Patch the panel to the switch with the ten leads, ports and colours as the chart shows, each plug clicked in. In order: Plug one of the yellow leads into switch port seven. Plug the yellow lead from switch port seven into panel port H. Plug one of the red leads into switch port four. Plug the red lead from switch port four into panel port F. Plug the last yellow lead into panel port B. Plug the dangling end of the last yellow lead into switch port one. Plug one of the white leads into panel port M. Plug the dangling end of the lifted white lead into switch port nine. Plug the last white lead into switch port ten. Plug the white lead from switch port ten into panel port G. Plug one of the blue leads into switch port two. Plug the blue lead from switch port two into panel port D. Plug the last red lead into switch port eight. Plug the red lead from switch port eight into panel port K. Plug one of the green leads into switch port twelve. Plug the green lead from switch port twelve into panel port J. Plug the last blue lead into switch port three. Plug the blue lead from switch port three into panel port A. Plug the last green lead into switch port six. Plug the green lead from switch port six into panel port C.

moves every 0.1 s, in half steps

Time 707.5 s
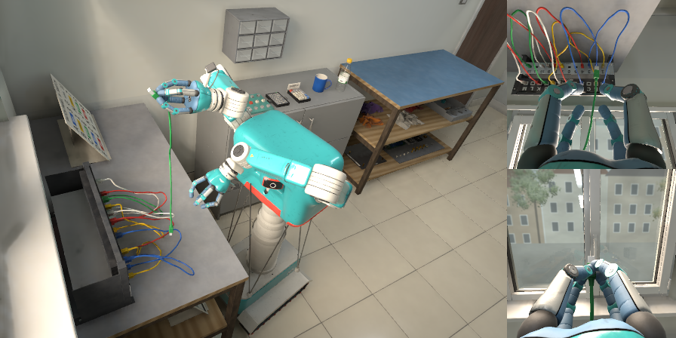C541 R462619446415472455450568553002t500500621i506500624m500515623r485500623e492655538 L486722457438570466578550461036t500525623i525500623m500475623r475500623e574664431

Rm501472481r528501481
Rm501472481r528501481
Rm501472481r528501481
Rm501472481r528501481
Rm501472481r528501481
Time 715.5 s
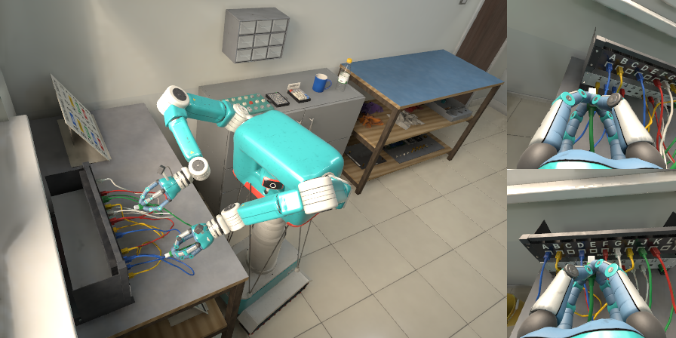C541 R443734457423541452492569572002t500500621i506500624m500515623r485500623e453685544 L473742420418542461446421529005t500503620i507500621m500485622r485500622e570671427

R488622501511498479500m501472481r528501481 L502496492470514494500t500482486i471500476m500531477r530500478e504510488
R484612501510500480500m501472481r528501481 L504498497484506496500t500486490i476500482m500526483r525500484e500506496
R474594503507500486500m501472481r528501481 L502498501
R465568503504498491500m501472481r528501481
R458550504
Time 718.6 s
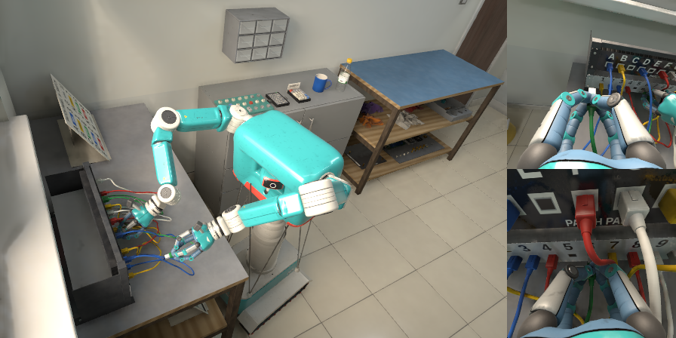C541 R422770455429555456501563578002t500500621i506500624m500515623r485500623e446707542 L473742419417539460446425539005t500503621i507500621m500485622r485500622e570673426

R496498500
R495498497
R493496496
R493496496
R492496498e502496496
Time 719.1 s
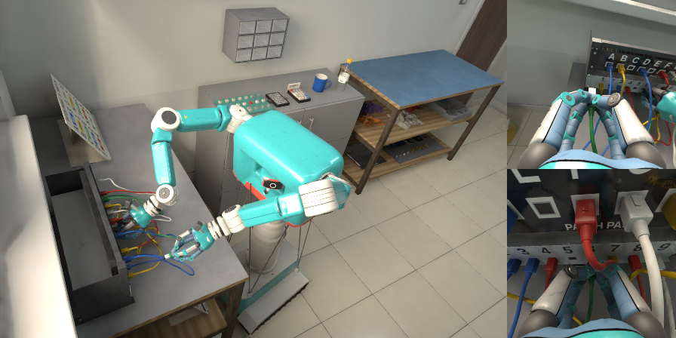C541 R421770454429555456501563578002t500500621i506500624m500515623r485500623e446708542 L473742419417539460446425539005t500503621i507500621m500485622r485500622e570673426

R492498498
hold
hold
hold
R495498497
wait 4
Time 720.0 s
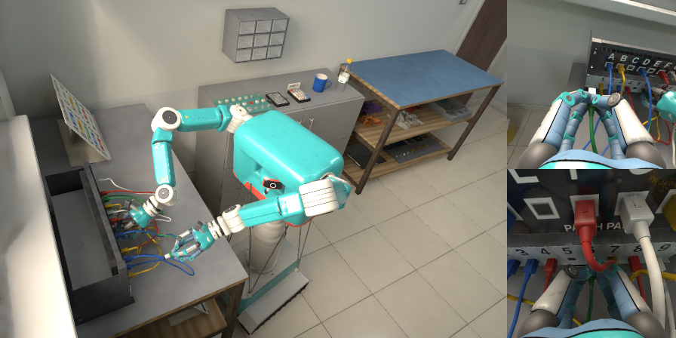C541 R421770454429555456501563578001t500500620i506500624m500515623r485500623e447707541 L473742419417539460446425539005t500503621i507500621m500485622r485500622e570673426

R495498497501500503500
R496498498504500504500
R496496498509500504500
R498496499509500504500
R496498498507498504500
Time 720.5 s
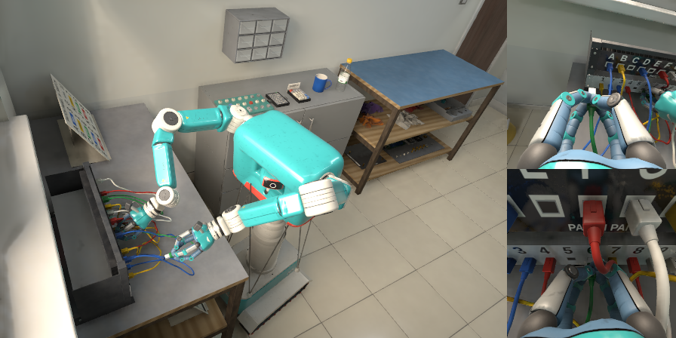C541 R421770454427555459499558581001t500500620i506500624m500515623r485500623e448707539 L473742419417539460446425539005t500503621i507500621m500485622r485500622e570673426

hold
R495496497
R493496496
R493498496499500502500
hold
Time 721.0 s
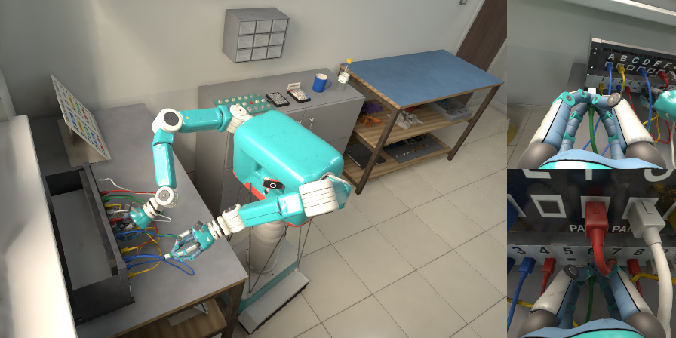C541 R420770454427555460498557582001t500500620i506500624m500515623r485500623e448707539 L473742419417539460446425539005t500503621i507500621m500485622r485500622e570673426

hold
R496496498500500500500
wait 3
R497498501
hold
R496498500
R493498496 Lr525500485
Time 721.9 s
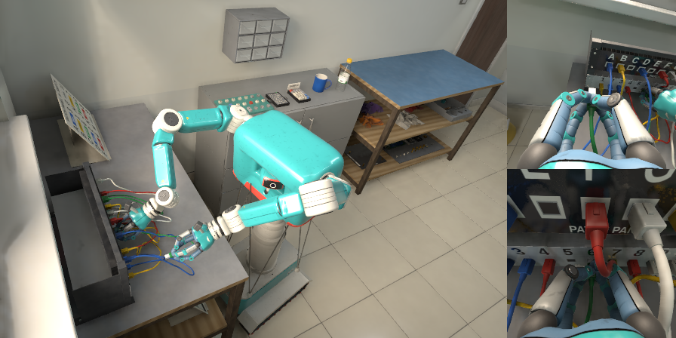C541 R420770453427555460498557582001t500500620i506500624m500515623r485500623e448707539 L473742419417539460446425539005t500503621i507500621m500485622r485500622e570673426

R489500495
R485500495
R483500494
R479500492
R479502492
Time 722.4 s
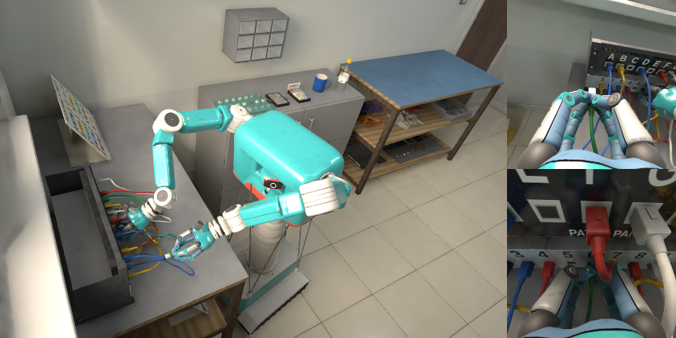C541 R419770453427555460498557582001t500501620i506500624m500515623r485500623e448707538 L474742419417539460446425539005t500503621i507500621m500485622r485500622e570673426

R479502492
R487502496
R488500496
R494500499
R497500501
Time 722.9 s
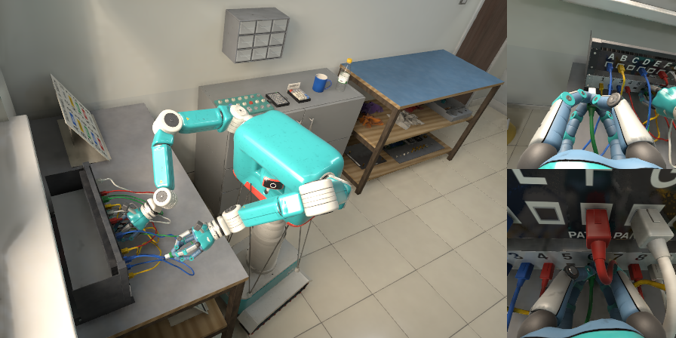C541 R418770452427555460498557582001t500501620i506500624m500515623r485500623e448708538 L473742419417539460446425539005t500503621i507500621m500485622r485500622e570673426

hold
hold
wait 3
R501498503
Rt500521482i462500463m500464471r536500471
R502498501t500512489i471500475m500472480r528500480
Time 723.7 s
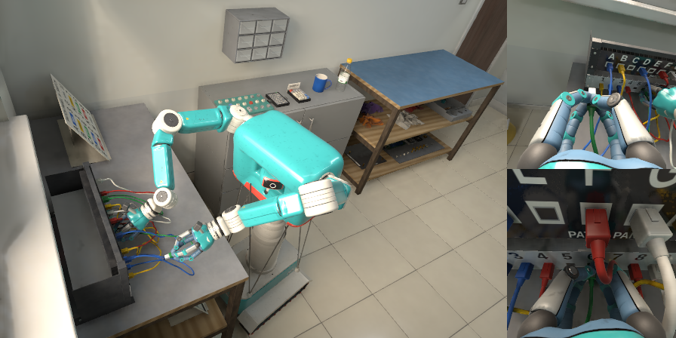C541 R419770453426554460498557582001t500501620i506500624m500515623r485500623e448707538 L473742419417539460446425539005t500503621i507500621m500485622r485500622e570673426

R500498500t500493499i494500492m500490494r510500494
Rt500480503i513500499m500505500r495500500
R500496500t500481503i516500499m500507500r493500500
R502496501t500483504i517500500m500507501r493500501
R504496504i514500501m500506501r494500501
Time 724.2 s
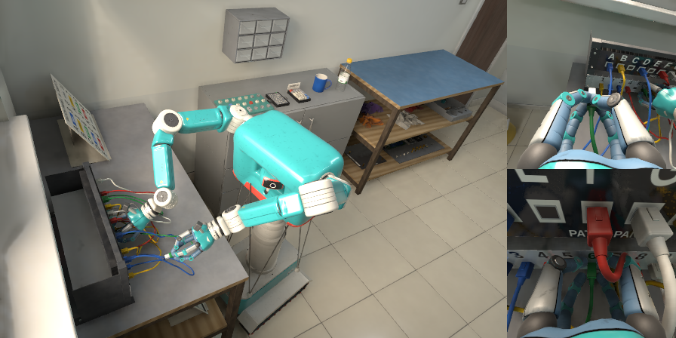C541 R419770453427555460498557582025t500482622i520500622m500520623r479500623e448707538 L473742419417539460446425539005t500503621i507500621m500485622r485500622e570673426

R506494505t500494502i510500501m500505501r498500501
R510492507t500495501i507500501
R524484514t500498501r501500500
R538474521t500500499i502500500m500503500
R549466527i500500501m500502500
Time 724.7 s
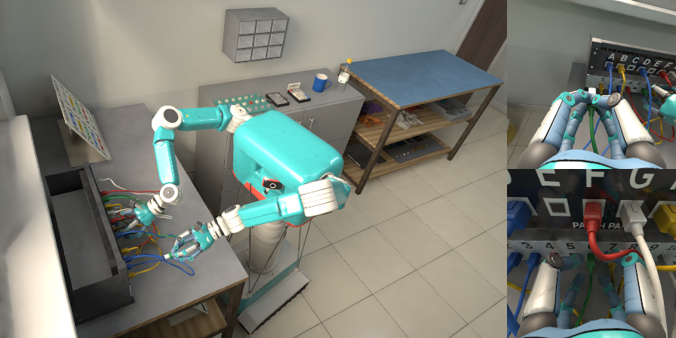C541 R425767456427555460498557582034t500477623i527500623m500524623r478500624e448704540 L473742419417539460446425539005t500503621i507500621m500485622r485500622e570673426

R555460529t500501500i498500501m500499500
R564452534i497500500m500497500
R568446538i497500500 L497496505
R572444540i497500500 L474498530
R568442543t500497500i500500499m500502500r498500500e513448513 L446500558
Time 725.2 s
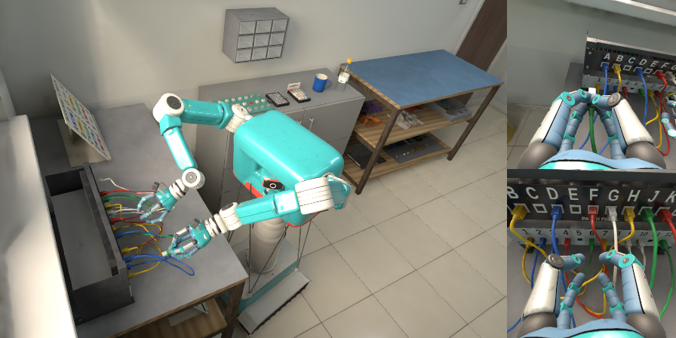C541 R443753466427555459497557582031t500478624i524500623m500522623r478500624e449694544 L469742423417539460446425539005t500503621i507500621m500485622r485500622e568673428

R547442548i501500500 L428500578
R522440554 L421502579497500501500
R490436560497502501500 L422506562
R462434564496502500500 L430510537
R449440562 L438514507
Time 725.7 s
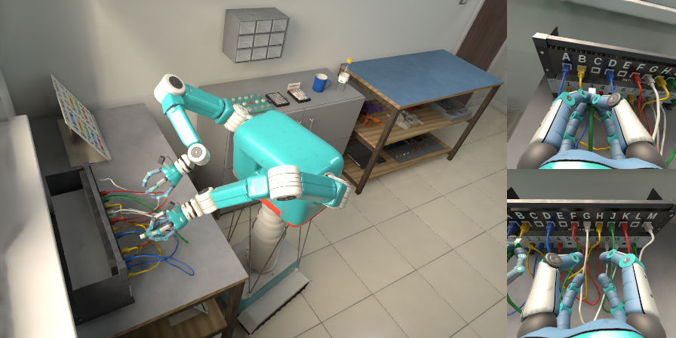C541 R442737482426554459498559581036t500475624i525500623m500524623r476500624e448682560 L449745438417539460446426540005t500503621i507500621m500485622r485500622e549678443

R449448557497502501500 L445518488
R460462540 L458516481t500484488i475500480m500528480r526500483
R477476524 L472510484t500485489i476500481m500527481r525499484
R489486513 L487502491i476500482
hold
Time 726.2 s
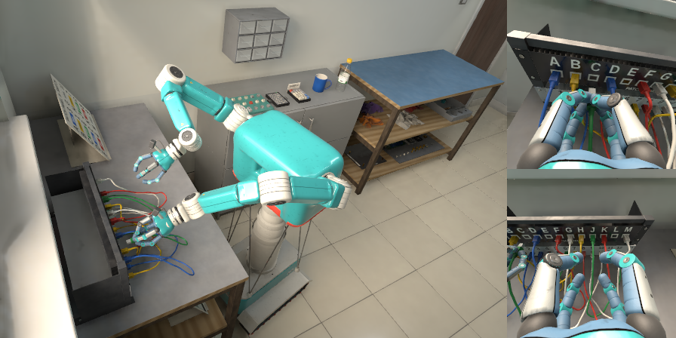C541 R434730489426553459498560580036t500475624i525500623m500524623r476500624e446680575 L440748435417539460446426540005t500503621i507500621m500485622r485500622e543686444

hold
hold
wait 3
L496498500496500500500
L489498499491498500500
L486500497487496500500
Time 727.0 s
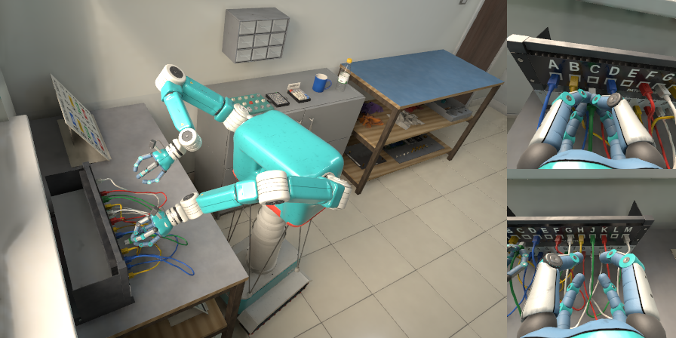C541 R434730489426553459499560580036t500475624i525500623m500524623r476500624e446680575 L438748434418537457446428542005t500503621i507500621m500485622r485500622e542687446

L486498497487498500500
L486498497491498500500e490520502
L487496494494498499500e494520495
L487498494m500526483r526500483
L489496495
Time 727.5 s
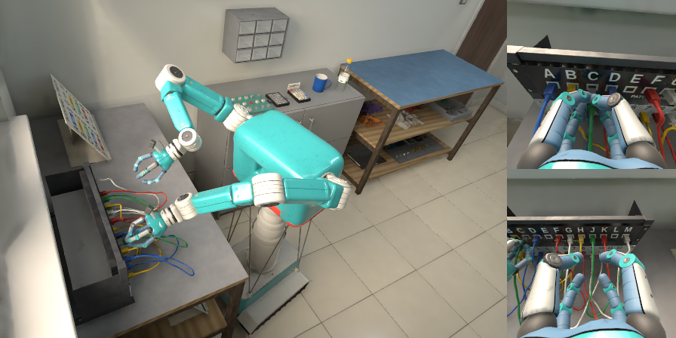C541 R434730489426553459499560580036t500475624i525500623m500524623r476500624e446680575 L434749433418534454445431546005t500503621i507500621m500485622r485500622e539691447

L491498496499500502500
L494498495
L493496496
L495496497
Lt500483487i473500478m500529479r529500479
L496496498t500481485i470500475m500532476r532500476
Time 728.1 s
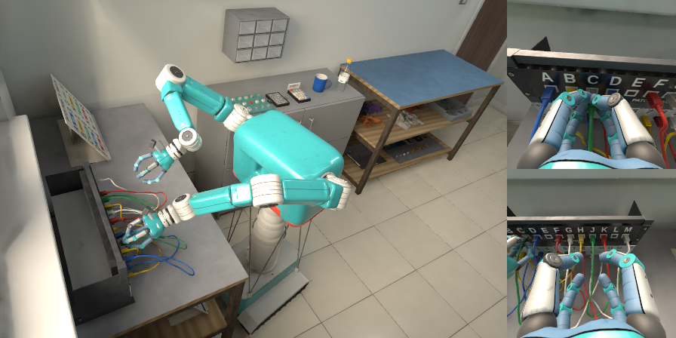C541 R434730489426553459498560580036t500475624i525500623m500524623r476500624e446680575 L433749432418534454445431547005t500503621i507500621m500485622r485500622e538693448

Lt500479482i468500470m500535472r535500472
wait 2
L496496498
L493498496
L491498496
L489498495
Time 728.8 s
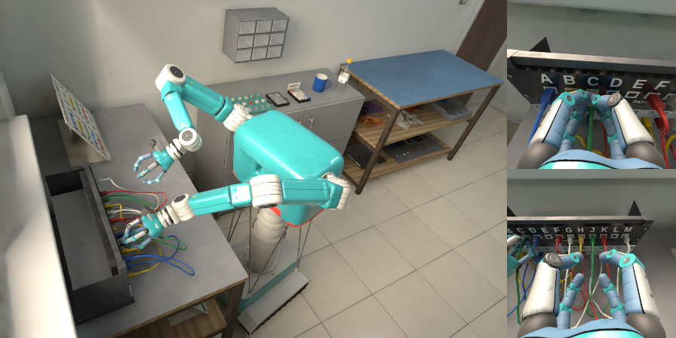C541 R434730489426553459498560580036t500475624i525500623m500524623r476500624e446680575 L432749431418534453445431547005t500503620i507500621m500485622r485500622e538694448

L489498495
L486498493
L482498491
L481500488
L483500489
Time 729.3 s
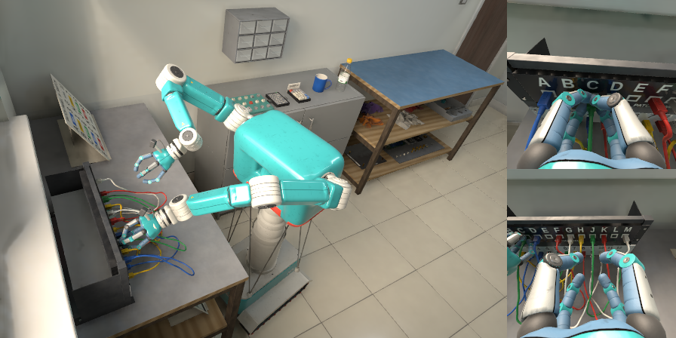C541 R434730490426553459498560580036t500475624i525500623m500524623r476500624e446680575 L430749431418534454445431546005t500503620i507500621m500484622r485500622e537695448

L485500490
L487500491
R496500498 L488500492
L493500496
L496498498
